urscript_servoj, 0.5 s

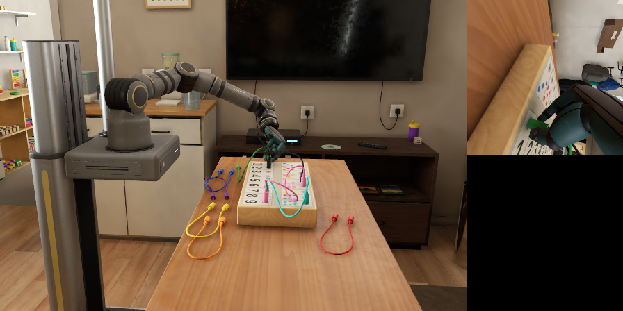R joints -67 78 -56 68 3 71 48, 491 143 74, -37 -62 -69, 86 -51 -1, 5, tips 13 27 104, 13 51 106, 6 38 53. Torso joints 576. Base. Camera 520 -1268 465, -10 96 -26, 99 11 0
servoj([-1.1729, 1.3620, -0.9785, 1.1821, 0.0606, 1.2433, 0.8406])
rq_move(239)
set_thumb([0.013, 0.027, 0.104])
set_index([0.013, 0.051, 0.106])
set_middle([0.006, 0.038, 0.053])
set_torso([0.576])
set_base([0.000, 0.000, 0.0000])

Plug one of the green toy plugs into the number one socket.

servoj([-1.1856, 1.2753, -0.9982, 1.2069, 0.0732, 1.2212, 0.8403])
rq_move(200)
set_thumb([0.013, 0.019, 0.104])
set_index([0.013, 0.060, 0.105])
set_middle([0.006, 0.037, 0.059])
set_base([0.000, 0.000, -0.0001])
